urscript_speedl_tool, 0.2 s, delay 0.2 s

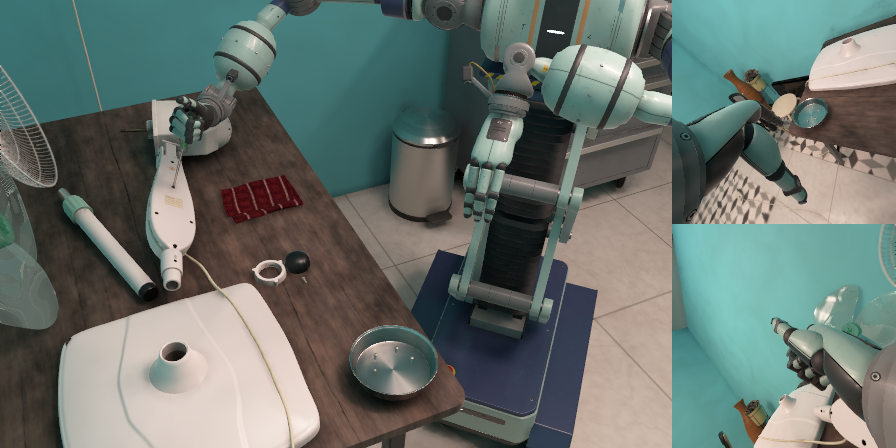R -259 736 1146, 44 3 -90, -83 -37 -41, 0, tips 68 94 80, 22 39 60, 5 38 58, -12 34 51. L 241 729 959, 0 100 0, 37 0 93, 96, tips 15 12 123, 21 -106 124, 4 -106 125, -13 -107 122. Camera 982, 0 64 77, 100 0 0

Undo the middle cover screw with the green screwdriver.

speedl(in_tool([0.001, -0.027, 0.003, 0.33, 0.01, 0.05]), a=5) # right
rq_move(255) # right
set_thumb([0.000, 0.000, 0.000]) # right
set_index([0.000, 0.000, 0.000]) # right
set_middle([0.000, 0.000, 0.000]) # right
set_ring([0.000, 0.000, 0.000]) # right
speedl(in_tool([0.000, 0.000, 0.000, 0.00, 0.00, 0.00]), a=5) # left
rq_move(0) # left
set_thumb([0.000, 0.000, 0.000]) # left
set_index([0.000, 0.000, 0.000]) # left
set_middle([0.000, 0.000, 0.000]) # left
set_ring([0.000, 0.000, 0.000]) # left
